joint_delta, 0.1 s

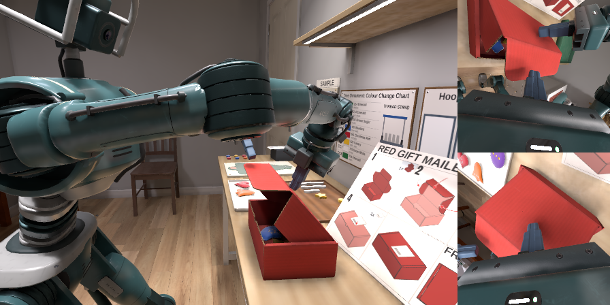R joints 101 22 -104 67 128 -77 -1, 535 -52 179, -18 39 -90, 61 -68 -41, 0. L joints 74 43 -61 115 93 -66 67, 439 30 240, 17 -70 -70, -8 -72 69, 0. Torso joints 360. Base. Camera 290 -640 398, 13 97 -22, 99 -13 -1

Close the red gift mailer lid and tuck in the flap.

R500501500500500500500500 L597394402555272414707500 B500500500
